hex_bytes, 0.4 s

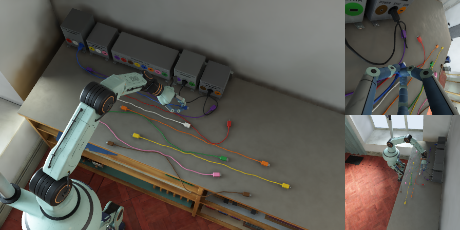R 55 1615 827, 74 65 -18, 9 -36 -93, 6, tips 0 -14 145, 1 1 139, -13 10 146. Base. Camera 2512, 0 90 43, 100 0 0

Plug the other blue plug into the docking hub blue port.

7366755BCA4698C5AFFFF8007F380380A80B80F7F380B81A800800800
